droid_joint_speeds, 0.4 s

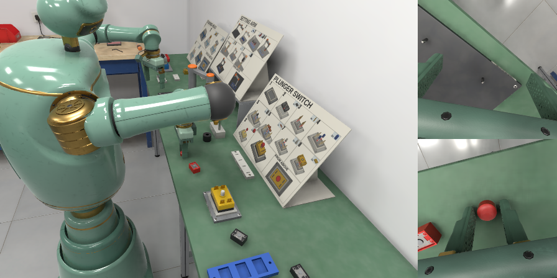R joints 107 13 -116 112 112 -76 123, 369 -23 915, -1 0 -100, 8 100 0, 32. L joints 129 87 -117 125 -123 113 -158, 358 401 1027, 1 0 -100, -38 93 0, 110. Torso joints 328. Base. Camera 130 -827 1537, 32 77 -56, 93 -36 4

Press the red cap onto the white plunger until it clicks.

[0.04, 0.02, 0.02, 0.02, 0.05, -0.02, -0.02, 1.00, 0.00, 0.00, 0.00, 0.00, 0.00, 0.00, 0.00, 0.00, 0.000, 0.000, 0.000, 0.000]
